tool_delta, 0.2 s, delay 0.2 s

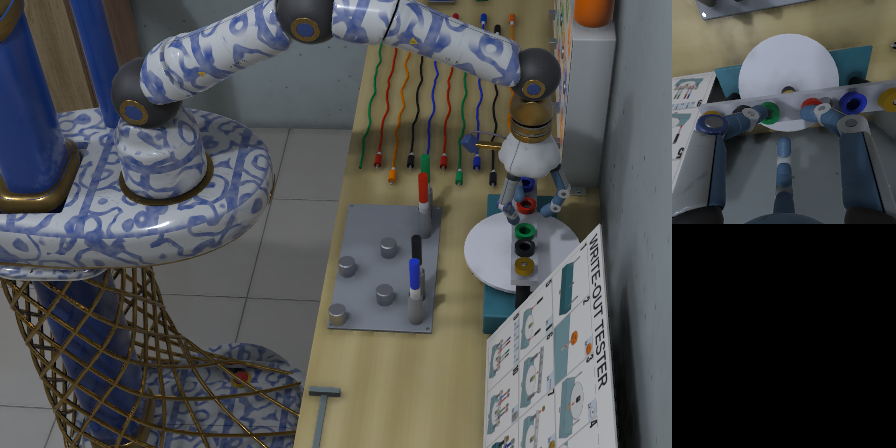R 214 1143 1240, 0 100 0, 71 0 71, 44, tips 0 -30 147, 26 15 146, -26 15 147. Base. Camera 1302, -5 68 73, 100 7 0

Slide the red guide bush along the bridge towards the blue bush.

R510515494500500468501t500500500i500500500m500500500
